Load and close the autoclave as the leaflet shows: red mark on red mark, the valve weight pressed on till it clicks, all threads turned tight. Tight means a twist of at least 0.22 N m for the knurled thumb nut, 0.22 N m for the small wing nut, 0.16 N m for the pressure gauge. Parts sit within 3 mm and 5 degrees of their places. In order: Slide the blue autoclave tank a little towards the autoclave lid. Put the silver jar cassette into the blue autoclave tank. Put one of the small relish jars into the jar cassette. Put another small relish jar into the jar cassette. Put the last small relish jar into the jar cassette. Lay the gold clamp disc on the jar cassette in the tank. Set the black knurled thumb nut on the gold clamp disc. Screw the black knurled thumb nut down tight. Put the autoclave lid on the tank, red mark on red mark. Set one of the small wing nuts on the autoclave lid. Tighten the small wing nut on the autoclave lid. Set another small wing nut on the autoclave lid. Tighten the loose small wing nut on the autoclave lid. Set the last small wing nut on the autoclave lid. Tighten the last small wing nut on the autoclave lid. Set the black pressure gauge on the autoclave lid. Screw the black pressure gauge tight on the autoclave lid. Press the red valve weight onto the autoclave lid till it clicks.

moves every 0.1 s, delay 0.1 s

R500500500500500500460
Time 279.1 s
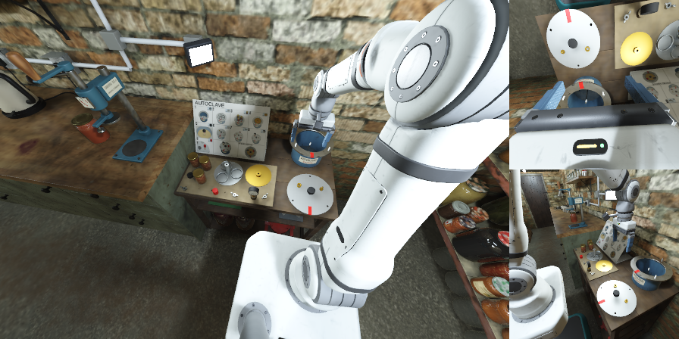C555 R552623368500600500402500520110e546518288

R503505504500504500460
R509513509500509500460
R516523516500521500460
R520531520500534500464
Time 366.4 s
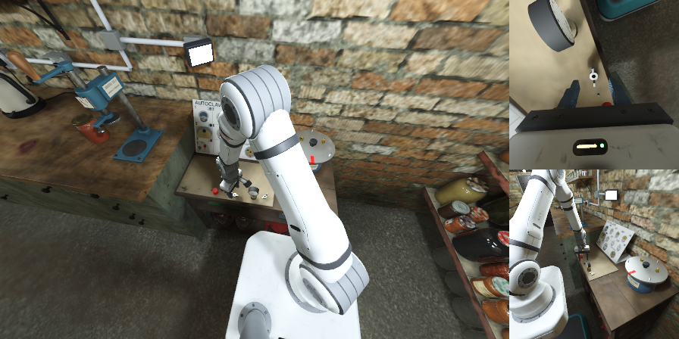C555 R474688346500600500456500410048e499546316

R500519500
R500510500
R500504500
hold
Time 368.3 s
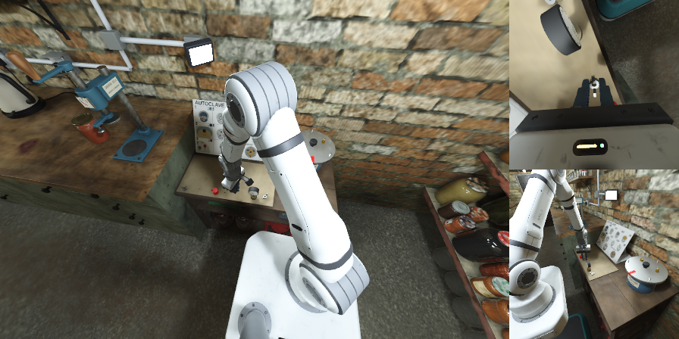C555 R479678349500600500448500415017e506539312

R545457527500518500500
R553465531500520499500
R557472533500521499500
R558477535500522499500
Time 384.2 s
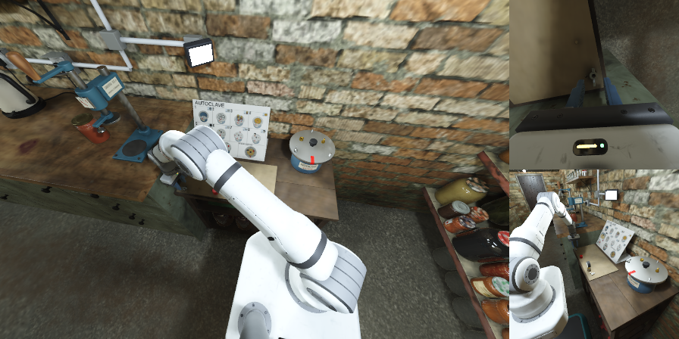C555 R409685355500600500470500404034e470573311

hold
R500500501
hold
hold
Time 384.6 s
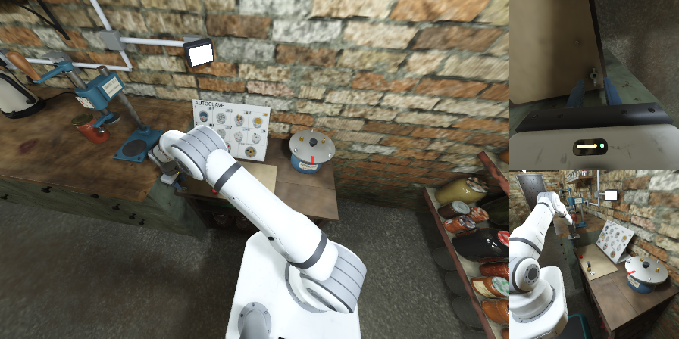C555 R409685355500600500470500404034e470573311

hold
R501510499
R501519499500501500500
R501523499
R500517500
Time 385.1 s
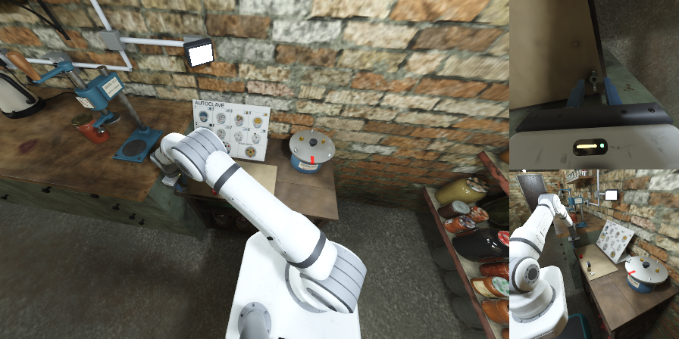C555 R409691355500600500470500405034e469576312

R500511499
R500504500
hold
hold
R500500500500500500466
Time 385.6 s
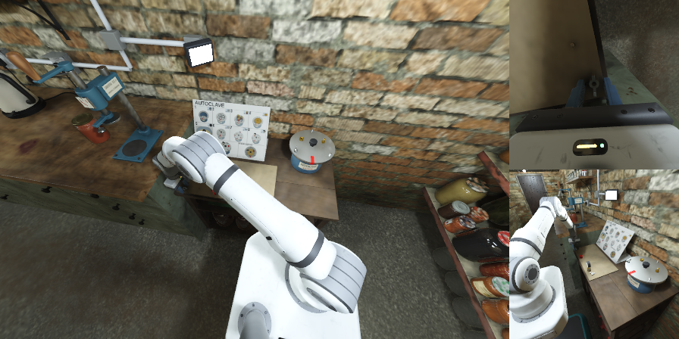C555 R409694355500600500470500405034e468578312

hold
hold
hold
hold
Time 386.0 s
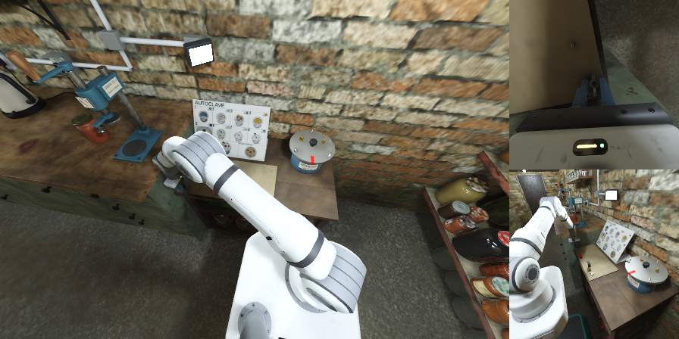C555 R409694355500600500470500405017e468578313

hold
R503495500
R508488501
R521480504500501500500
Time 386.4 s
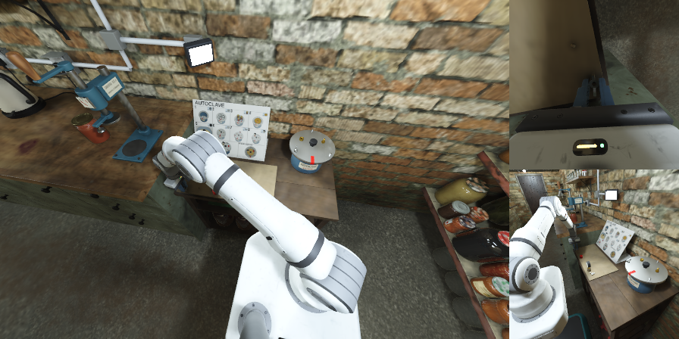C555 R410692355500600500470500405017e470576312

R539475507500504500500
R556475509500506500500
R565475510500508500500
R569478510500509499500
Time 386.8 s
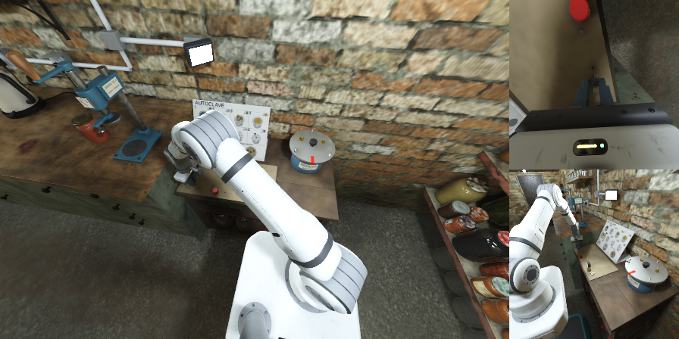C555 R426684358499600500464500407017e477565313

R569479511500511499500
R570480511500512499500
R570481511500513499500
R570482511500513499500
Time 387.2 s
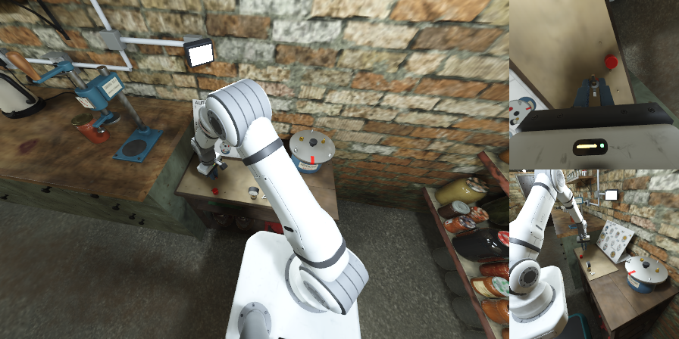C555 R454675362500600500451500413017e493550315

R570482511499513500500
R570481511500514500500
R571481511500515499500
R570481511500515499500
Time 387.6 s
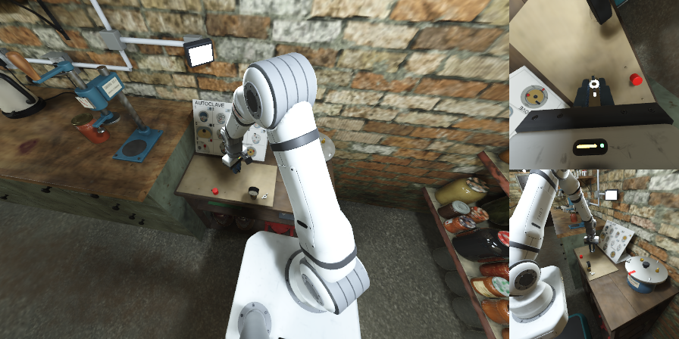C555 R485667367499600500433500426017e514538315

R570482511500515499500
R570482511500515499500
R570481511500514499500
R570481512500514499500
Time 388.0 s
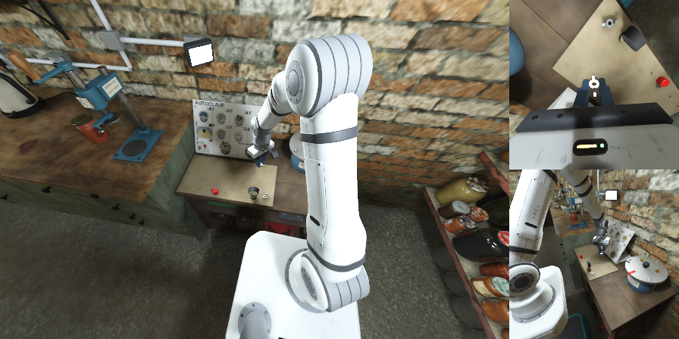C555 R513660372500600500419500441017e529532313

R571481512500514500500
R571482512500514500500
R571482512500513499500
R570482512500513499500
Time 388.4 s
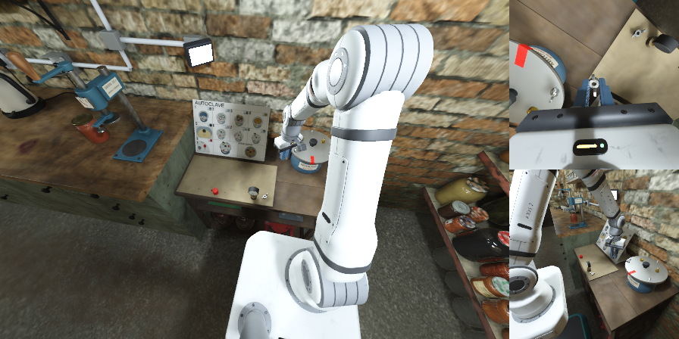C555 R538654376499600500411499455017e540530311

R571483512500512499500
R572485512500511499500
R572488512500509499500
R569493512500508499500
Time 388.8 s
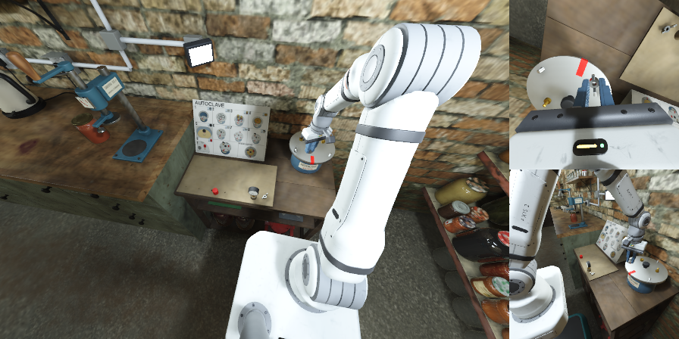C555 R569647381500600500404500472017e555530310

R566501511500506499500
R554510509500504499500
R535517506
R516516503
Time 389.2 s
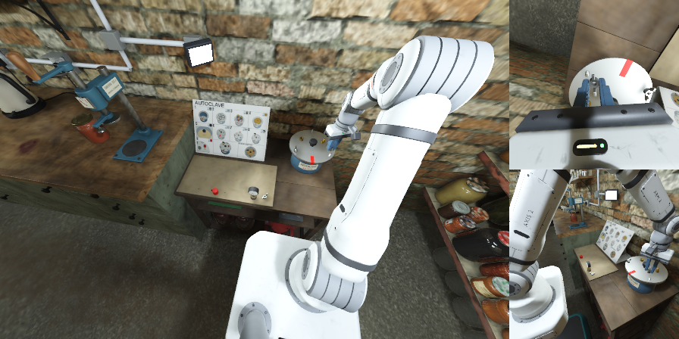C555 R591650384500600500403500478017e565535315

R505509501
hold
R500500500
hold
R500501500
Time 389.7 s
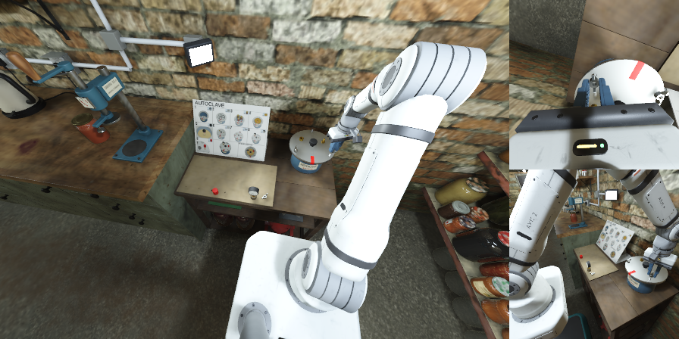C555 R592652385501600500403501478017e567536316

R499505501
R498510502
R498513502
R499513501
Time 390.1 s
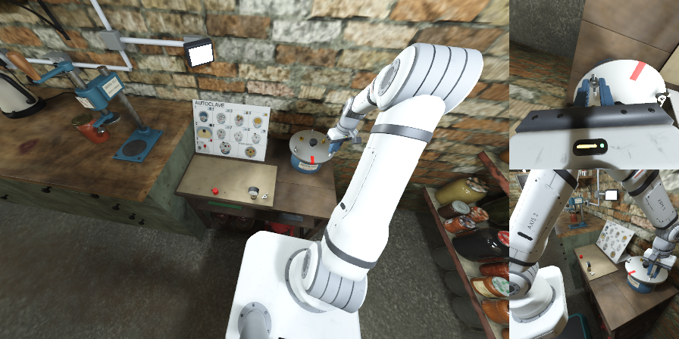C555 R592655385501600500403501477017e567538318

R500512500500500501500
R500511500500501501500
R500507500500510500500
R499502500500519500500
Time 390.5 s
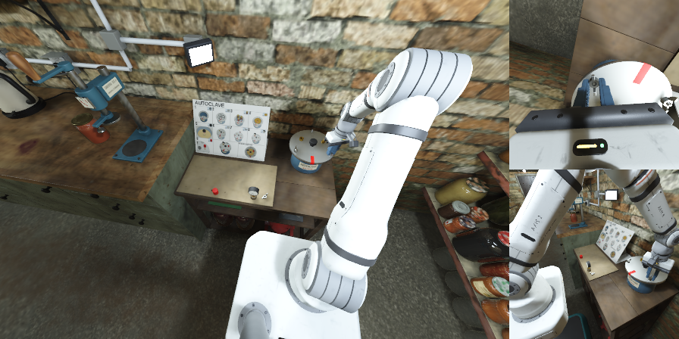C555 R592659385500600500402500478017e568540320

R499502500500524500500
R499502500500524500500
R499502500500516500500
hold
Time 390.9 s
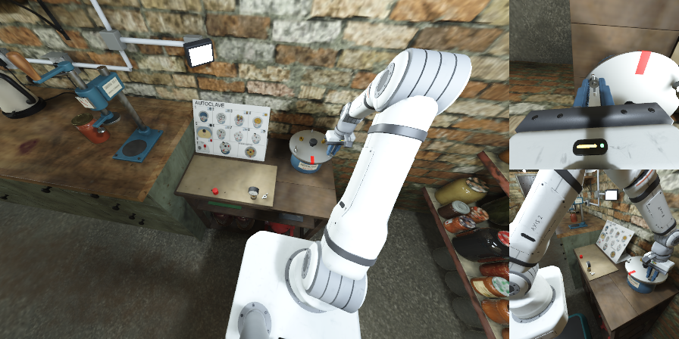C555 R592659386500600500400500506017e568540320

hold
hold
R499502500500501500524
hold
hold
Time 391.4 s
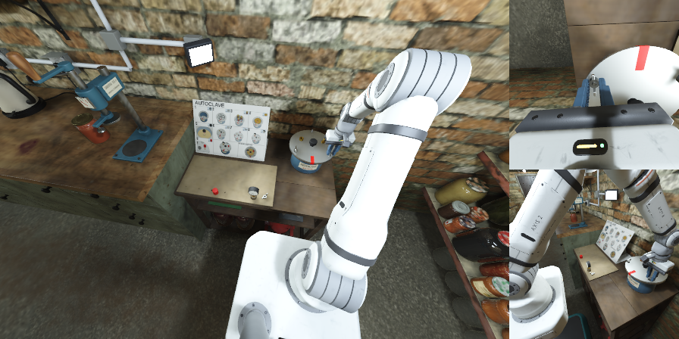C555 R592659386500600500401500512017e568540320

hold
hold
hold
R504500504500499500500
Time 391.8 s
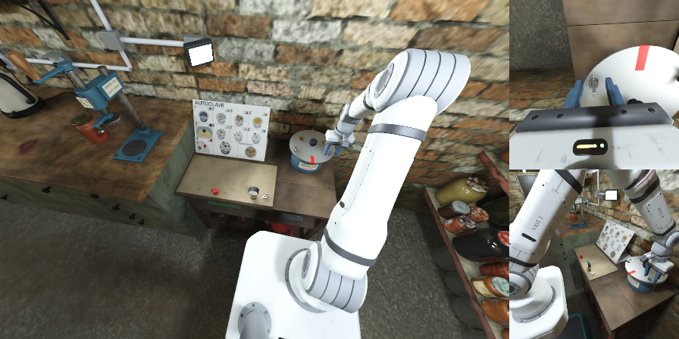C555 R592660385500600500401500512041e568540320

R511500513
R517500516500498500500
R520500513500498500500
R519500502500498500500
